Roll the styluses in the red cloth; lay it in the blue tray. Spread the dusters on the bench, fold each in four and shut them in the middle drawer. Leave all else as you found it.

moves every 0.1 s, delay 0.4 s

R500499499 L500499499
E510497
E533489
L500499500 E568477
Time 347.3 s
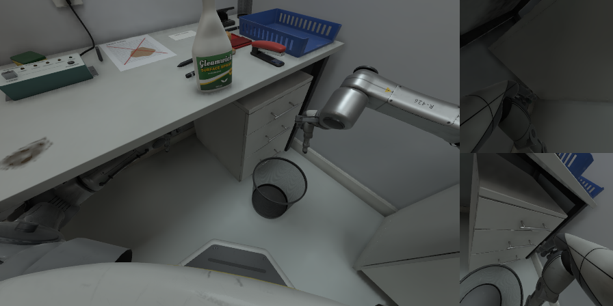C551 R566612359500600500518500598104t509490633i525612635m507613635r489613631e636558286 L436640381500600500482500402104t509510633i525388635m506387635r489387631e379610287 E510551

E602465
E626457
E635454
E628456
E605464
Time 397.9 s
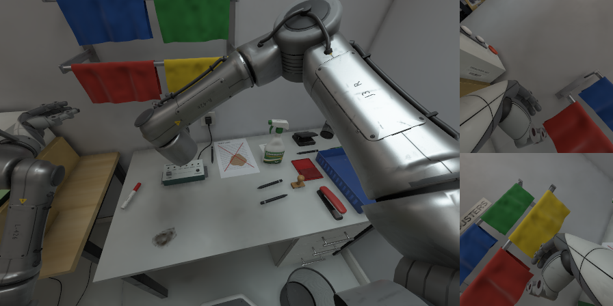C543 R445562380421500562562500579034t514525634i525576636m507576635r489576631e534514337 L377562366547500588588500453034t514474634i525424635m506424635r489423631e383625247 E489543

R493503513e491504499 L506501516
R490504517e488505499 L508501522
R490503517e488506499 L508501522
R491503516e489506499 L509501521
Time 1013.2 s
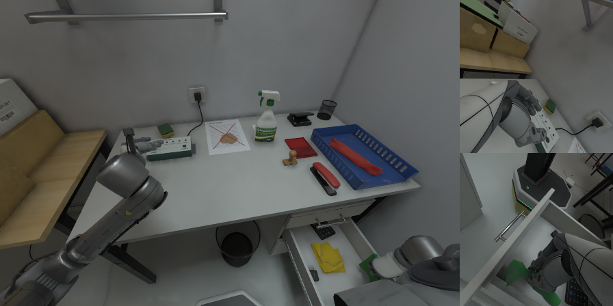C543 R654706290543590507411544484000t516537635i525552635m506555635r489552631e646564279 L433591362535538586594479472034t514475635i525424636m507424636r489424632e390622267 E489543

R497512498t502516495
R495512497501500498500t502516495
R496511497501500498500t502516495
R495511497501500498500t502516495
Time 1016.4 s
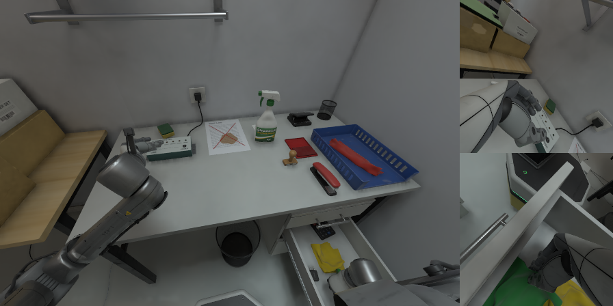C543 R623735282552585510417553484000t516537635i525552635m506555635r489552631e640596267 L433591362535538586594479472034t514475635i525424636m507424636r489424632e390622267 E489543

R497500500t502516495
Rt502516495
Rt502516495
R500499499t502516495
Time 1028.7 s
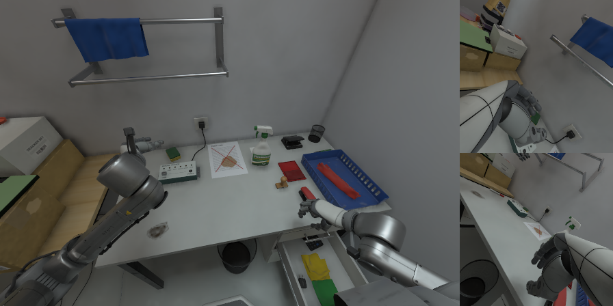C543 R572653324488597520443477579033t515526634i525576635m506576635r489576631e642593223 L433591362534538586594479472034t514475635i525424636m507424636r489424632e390622267 E489543

R467476528507508504500
R467476527507507504500
R468476527506507505500 L499498498
R471474524503508509500 L494494500501500499500
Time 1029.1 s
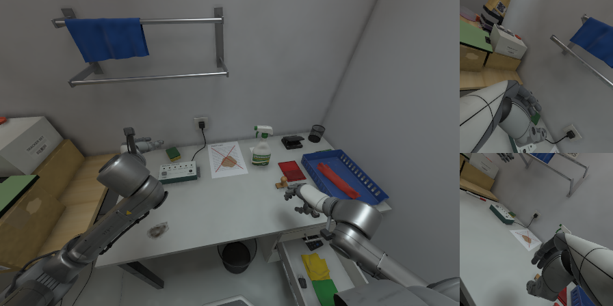C543 R559644337485595529454468583033t515526634i525576635m506576635r489576631e630613230 L433591362534538586594479472034t514475635i525424636m507424636r489424632e390622267 E489543

R473471520499508513500 L487489502503501499500
R474470517498507515500 L483487502503502500500
R475470517498507516500 L483487501503502500500e484491494
R475470517498507517500 L484486502503502500500
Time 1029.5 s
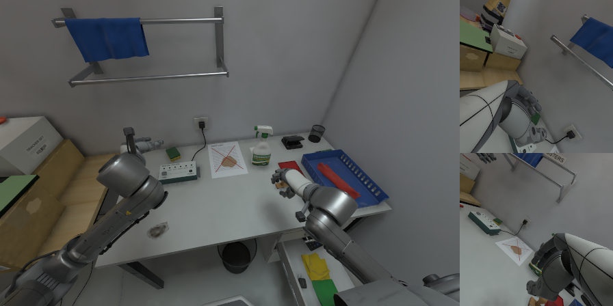C543 R546635349483591538465458584033t515526634i525576635m506576635r489576631e615629242 L433591362534537586594479472034t514475635i525424636m507424636r489424632e390622267 E489543

R475470517497507517500 L484486503503502500500
R475470517497507516500 L483487503503502500500
R475470517498508516500 L483487502503502500500
R475470517498508516500 L484487502503502499500
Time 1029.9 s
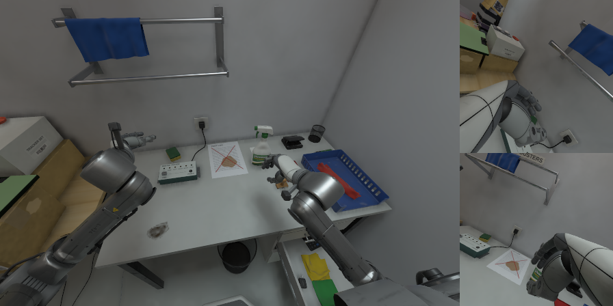C543 R535623356467587538484455588033t515526634i525576635m506576635r489576631e602638254 L427586363537534587593479469034t514475635i525424636m507424636r489424632e386620265 E489543

R474470517498507516500 L484486502503501500500
R475471517497507516500 L484487502503501500500e488491495
R475471517497508516500e464496528 L484486502503502500500e487490494
R475471517497508516500e477491531 L484486502503502500500e488491494
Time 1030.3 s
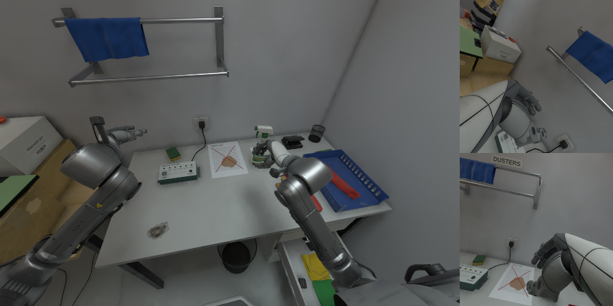C543 R524610364452578539504458591033t515526634i525576635m506576635r489576631e586642267 L421581365539530587592481465034t514475635i525424636m507424636r489424632e381617263 E489543

R475470516498507516500e488488532 L485486502503502500500e490492495
R476471516498507516500e490487532 L485486502503501500500e491493495
R475471517498508516500e490485533 L485486503503501500500e491492495
R475471517498508517500e489484532 L485487503503502500500
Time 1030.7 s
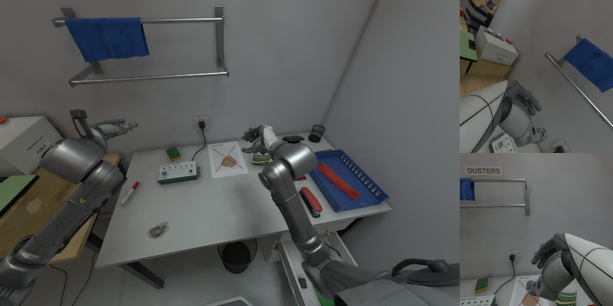C543 R513598371439568541522465591033t515526634i525576635m506576635r489576631e569643278 L414576367542527587591481462034t514475635i525424636m507424636r489424632e376614260 E489543

R474471516498507516500e486483531 L484486503503502500500
R471470512498506514500e485480532 L483483504
R468470509498505511500e483477533 L482479506502501499500
R467470507499504509500e484475534 L481477507502501500500
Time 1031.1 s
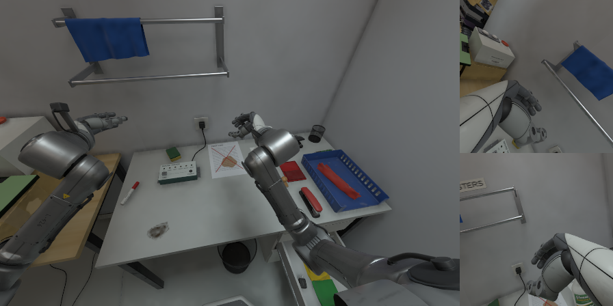C543 R502586379430554546539475589033t515526634i525576635m506576635r489576631e564637292 L408570368544524587590483460034t514475635i525424636m507424636r489424632e372611258 E489543

R466470507499504509500e485472534 L480477507502501500500
R466469507499504509500e484470533 L480478507
R467469506499504509500e483467532 L481478507502501500500
R467469506498503509500e483466530 L481477507
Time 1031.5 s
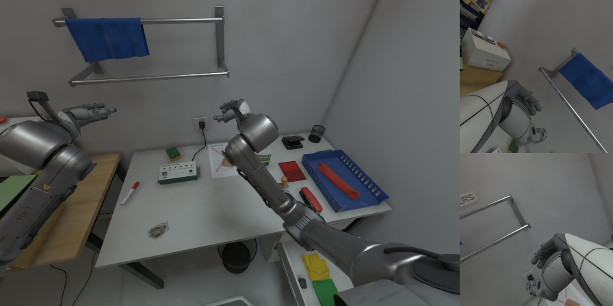C543 R489574384425542550550486586033t515526634i525576635m506576635r489576631e558629305 L400563371546521586589483457034t514475635i525424636m507424636r489424632e368606257 E489543

R467469507498503509500e482465528 L481477507502501500500
R466469507499504509500e481462526 L481477507
R466470506499504509500e482461525 L481478507502501500500
R467469506499504509500e480460522 L481477507
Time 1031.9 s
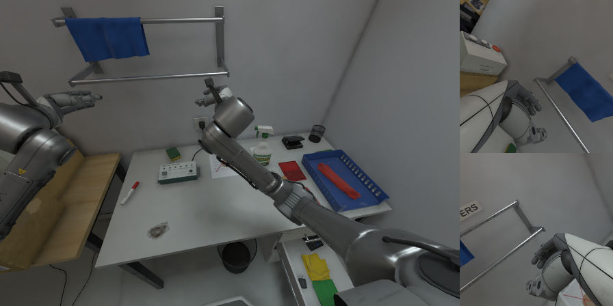C543 R475562387423534554556494583033t515526634i525576635m506576635r489576631e551617318 L392555374547519586588484455034t514475635i525424636m507424636r489424632e364599257 E489543

R467469506498503509500e479459520 L481477507502500500500
R467469506498503509500e473463513 L481478507502500500500
R467471509499504509500e467468507 L481479509502501500500
R467480520 L481485521
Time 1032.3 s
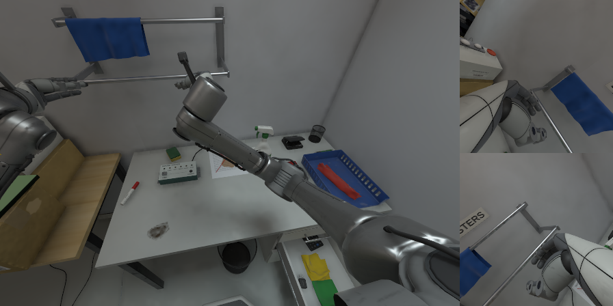C543 R460549391422525558560504580033t515526634i525576635m506576635r489576631e543602329 L384546377549517586587485454034t514475635i525424636m507424636r489424632e360592258 E489543

R471491529500501502500 L482491531
R484498524 L490497525
R496500511 L498499511
hold
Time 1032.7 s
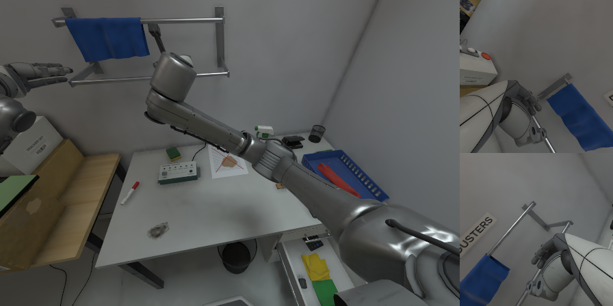C543 R446537395423517562564513576033t515526634i525576635m506576635r489576631e533587334 L376538382550515585587486452034t514475635i525424636m507424636r489424632e358586260 E489543

hold
hold
hold
R502501501 L502500501
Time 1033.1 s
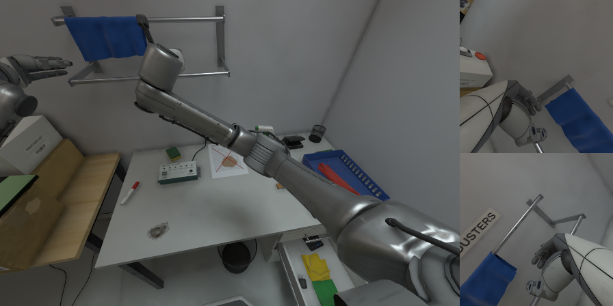C543 R440536403423516562564514576033t515526634i525576635m506576635r489576631e526581334 L371537390550516585587486452034t514475635i525424636m507424636r489424632e360583266 E489543

R503500500 L503499500
hold
R503498498
hold
